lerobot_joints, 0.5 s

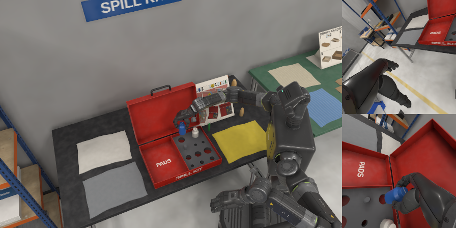R joints 64 36 -56 98 40 -85 50, 563 -170 170, 0 0 -100, 100 -2 0, 36, tips 14 21 124, 24 72 125, 6 73 125, -10 43 56, -22 41 51. L joints 69 117 -41 135 102 -69 27, 269 397 336, 0 0 -100, -100 0 0, 96, tips 15 12 123, 21 -106 124, 4 -106 125, -13 -107 122, -28 -104 102. Torso joints 331. Base. Camera 341 983 1484, 17 -68 -71, -98 -19 -5
{"right_j1.pos": 63.8, "right_j2.pos": 35.5, "right_j3.pos": -56.1, "right_j4.pos": 97.5, "right_j5.pos": 40.5, "right_j6.pos": -85.1, "right_j7.pos": 49.6, "right_grip.pos": 37, "right_thumb_x.pos": 14.4, "right_thumb_y.pos": 21.5, "right_thumb_z.pos": 124.0, "right_index_x.pos": 24.2, "right_index_y.pos": 72.1, "right_index_z.pos": 125.4, "right_middle_x.pos": 6.0, "right_middle_y.pos": 72.9, "right_middle_z.pos": 125.1, "right_ring_x.pos": -10.2, "right_ring_y.pos": 42.6, "right_ring_z.pos": 56.2, "right_little_x.pos": -21.8, "right_little_y.pos": 41.3, "right_little_z.pos": 51.1, "left_j1.pos": 69.2, "left_j2.pos": 117.1, "left_j3.pos": -41.1, "left_j4.pos": 135.1, "left_j5.pos": 102.2, "left_j6.pos": -69.3, "left_j7.pos": 26.6, "left_grip.pos": 100, "left_thumb_x.pos": 15.0, "left_thumb_y.pos": 12.0, "left_thumb_z.pos": 123.1, "left_index_x.pos": 21.1, "left_index_y.pos": -105.7, "left_index_z.pos": 124.2, "left_middle_x.pos": 4.0, "left_middle_y.pos": -106.2, "left_middle_z.pos": 125.3, "left_ring_x.pos": -12.6, "left_ring_y.pos": -106.9, "left_ring_z.pos": 121.5, "left_little_x.pos": -28.1, "left_little_y.pos": -104.4, "left_little_z.pos": 102.2, "t1.pos": 330.6, "forward.pos": 0.0, "left.pos": 0.0, "turn_left.pos": 0.0}

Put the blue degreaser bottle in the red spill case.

{"right_j1.pos": 58.7, "right_j2.pos": 34.6, "right_j3.pos": -57.8, "right_j4.pos": 93.9, "right_j5.pos": 35.8, "right_j6.pos": -78.1, "right_j7.pos": 49.9, "right_grip.pos": 22, "right_thumb_x.pos": 16.3, "right_thumb_y.pos": 45.3, "right_thumb_z.pos": 117.8, "right_index_x.pos": 22.6, "right_index_y.pos": 59.0, "right_index_z.pos": 122.5, "right_middle_x.pos": 6.1, "right_middle_y.pos": 60.4, "right_middle_z.pos": 121.8, "right_ring_x.pos": -10.5, "right_ring_y.pos": 42.1, "right_ring_z.pos": 55.9, "right_little_x.pos": -21.3, "right_little_y.pos": 41.3, "right_little_z.pos": 51.0, "left_j1.pos": 69.3, "left_j2.pos": 117.1, "left_j3.pos": -41.1, "left_j4.pos": 135.1, "left_j5.pos": 102.2, "left_j6.pos": -69.3, "left_j7.pos": 26.6, "left_grip.pos": 100, "left_thumb_x.pos": 15.0, "left_thumb_y.pos": 12.0, "left_thumb_z.pos": 123.1, "left_index_x.pos": 21.1, "left_index_y.pos": -105.7, "left_index_z.pos": 124.2, "left_middle_x.pos": 4.0, "left_middle_y.pos": -106.2, "left_middle_z.pos": 125.3, "left_ring_x.pos": -12.6, "left_ring_y.pos": -106.9, "left_ring_z.pos": 121.5, "left_little_x.pos": -28.2, "left_little_y.pos": -104.4, "left_little_z.pos": 102.2, "t1.pos": 330.6, "forward.pos": 0.0, "left.pos": 0.0, "turn_left.pos": 0.0}
